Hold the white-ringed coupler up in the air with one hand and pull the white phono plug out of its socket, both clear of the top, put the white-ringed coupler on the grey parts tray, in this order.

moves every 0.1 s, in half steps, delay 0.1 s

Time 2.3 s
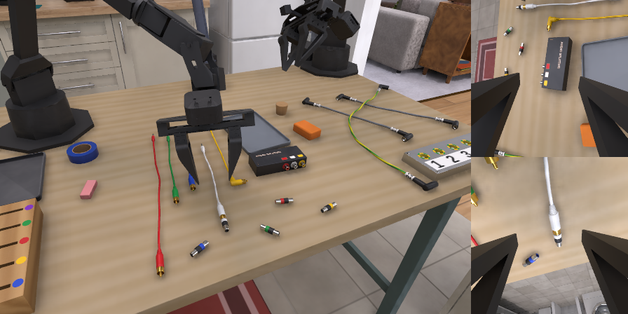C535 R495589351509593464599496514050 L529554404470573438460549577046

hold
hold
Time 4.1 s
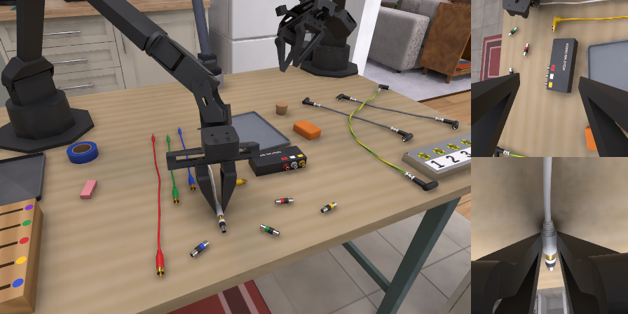C535 R497601346509591459598500522010 L528554402472572437460551576046

hold
R505474493
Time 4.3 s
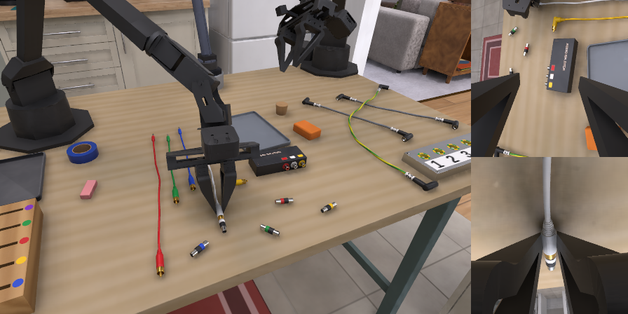C535 R497601346509591459598500522010 L528554402472572437460551576046

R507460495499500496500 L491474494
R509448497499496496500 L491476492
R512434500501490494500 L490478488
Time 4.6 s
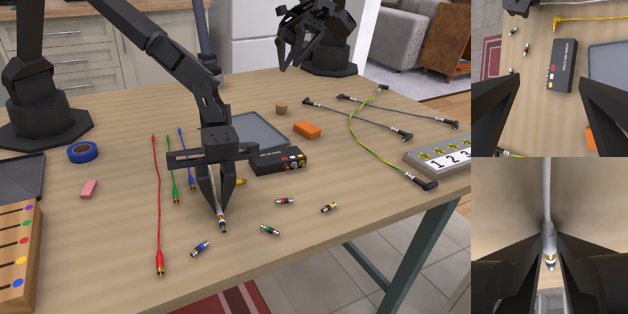C535 R496601346508591460598501522010 L528554402472572437460551576046

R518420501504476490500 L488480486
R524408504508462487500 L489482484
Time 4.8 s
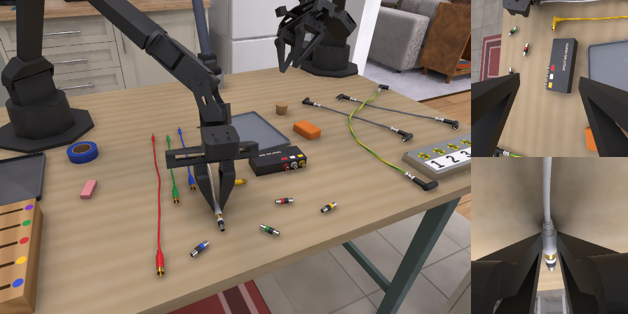C535 R496600347507592461597502524010 L527555402472573437460551576046

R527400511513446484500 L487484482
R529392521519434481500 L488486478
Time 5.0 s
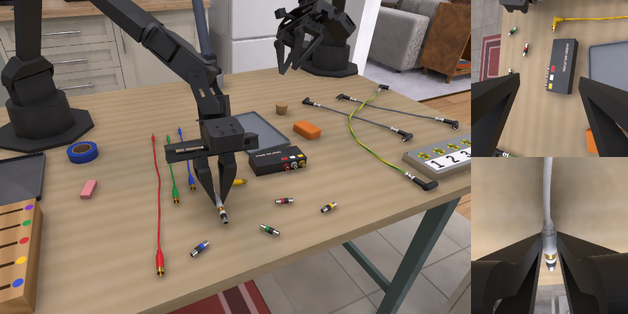C535 R497597348511593465594502534010 L527556401472573437460551576046

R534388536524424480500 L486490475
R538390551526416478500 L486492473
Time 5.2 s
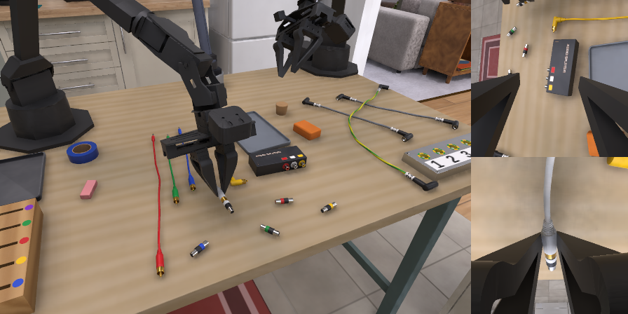C535 R498591351520595477583496555011 L527557400472573437460551576046

R542398564528412478500 L487492471491502503500
R546406577530412479500 L487492471
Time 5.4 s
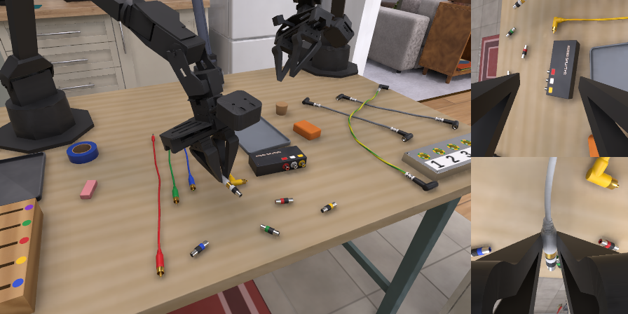C535 R500587354525596487572491569010 L526558398472573437460551576046

R547416583530410481500 L487490471
R548428587530410481500 L487488471
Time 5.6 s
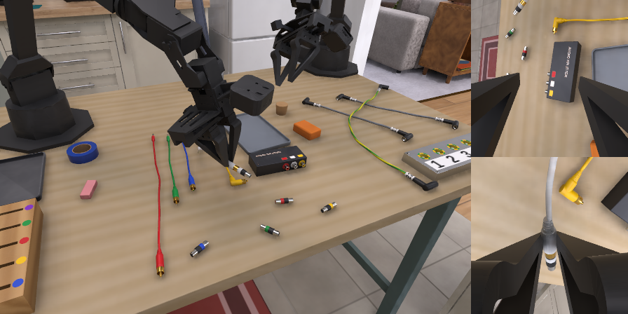C535 R502582360530596502552482584010 L525560397472573437460551576046

R546448587531410485500 L488486474
R544454589531412487500 L490484476
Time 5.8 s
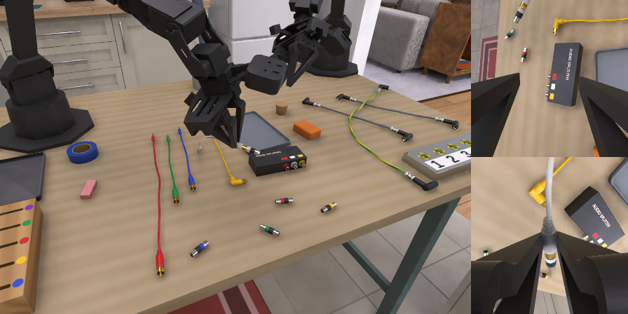C535 R506577368530593522522471593010 L524562395472572437460551576046

R539458584526418488500 L491482480
R534460575522428488500 L493480483
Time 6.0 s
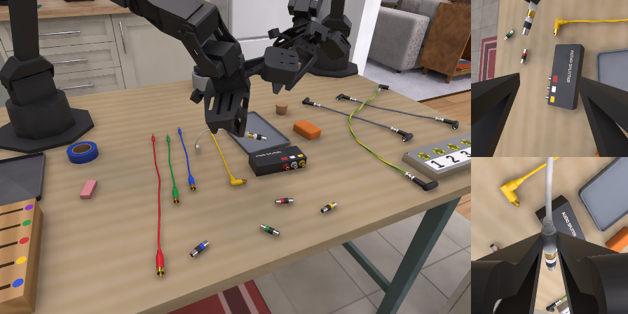C535 R508575373527590533504464593010 L524563394472572437460551576046

R527464557516444489500 L494476485
R520468540512460492500 L494474485
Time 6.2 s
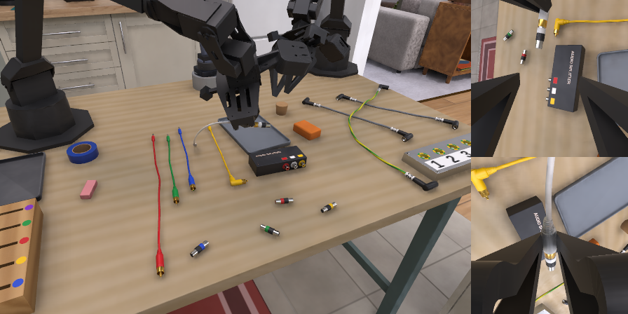C535 R510573379520587545484458589010 L524564393472573437461551576046

R514472523507476493500
hold
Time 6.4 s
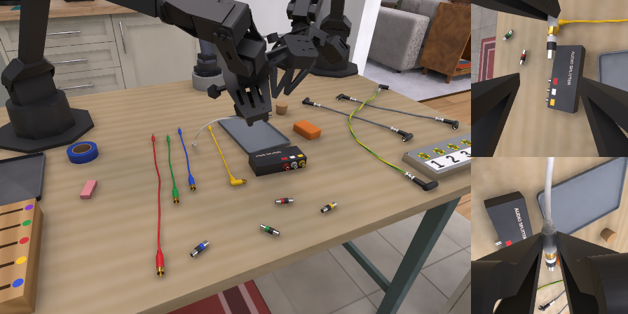C535 R512572383515585551473455585010 L523565393472572437461551576046

hold
R508480503
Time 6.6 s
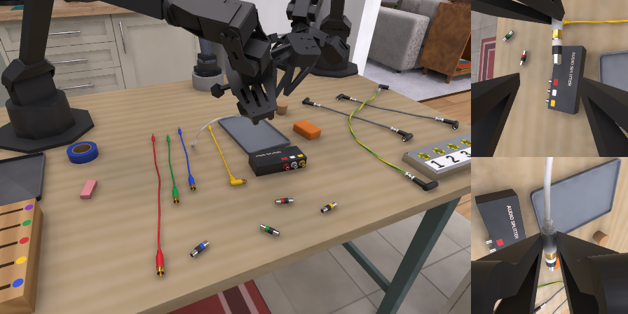C535 R512572384513584553469453583010 L523565393472572437461551576046

hold
hold
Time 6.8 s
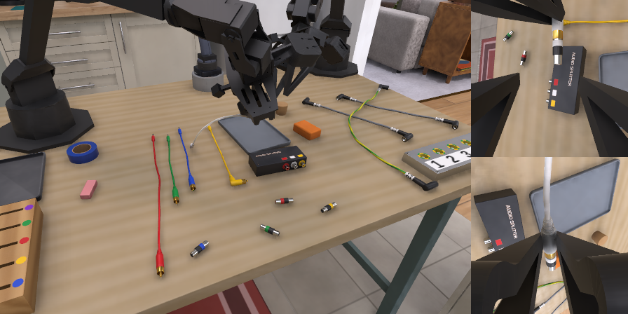C535 R512572384513584553469453582010 L523565392472572437461551576046

hold
hold
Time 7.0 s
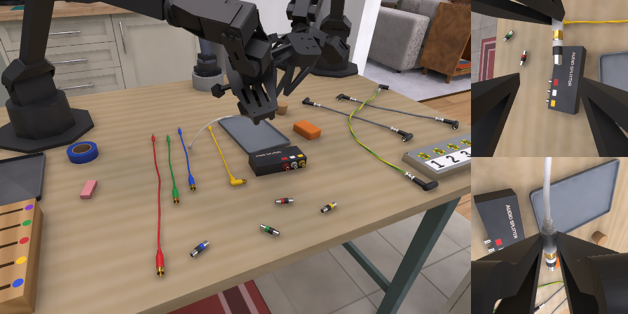C535 R512572384513584553469453582010 L523565392472572437461551576046

hold
hold
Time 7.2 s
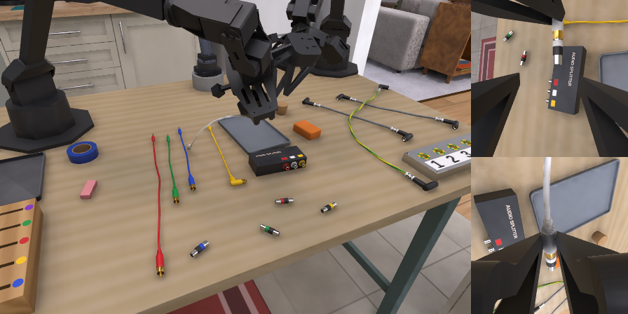C535 R512572384513584553469453582010 L523565392472572437461551576046

hold
hold
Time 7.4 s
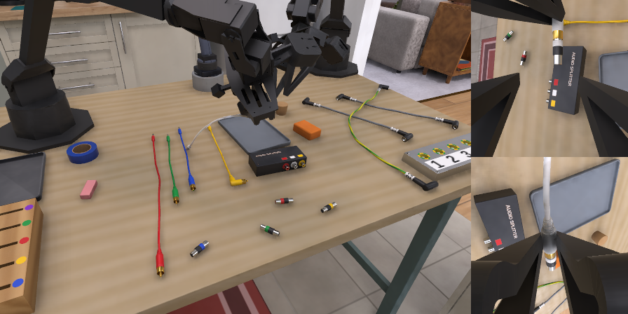C535 R512572384513584553469453582010 L523565392472572437461551576046

hold
hold
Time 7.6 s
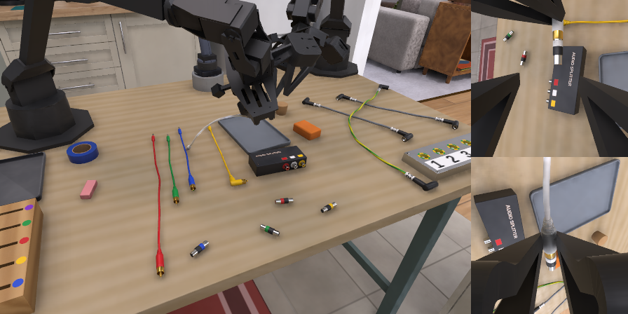C535 R512572384513584553469453582010 L523565392472572437461551576046

L488476490493498505484
L478484488495496505500
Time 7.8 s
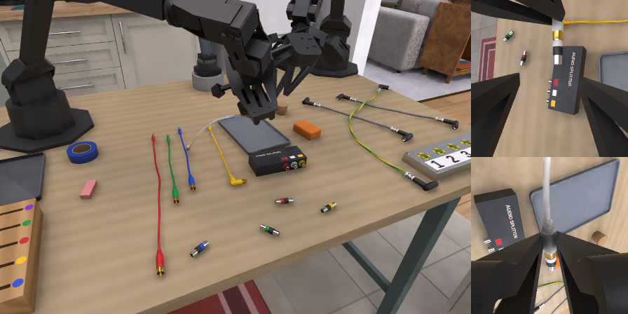C535 R512572384513584553469453582010 L523565392472572437461551576046

L467496482497494506500
L457504478499494506500
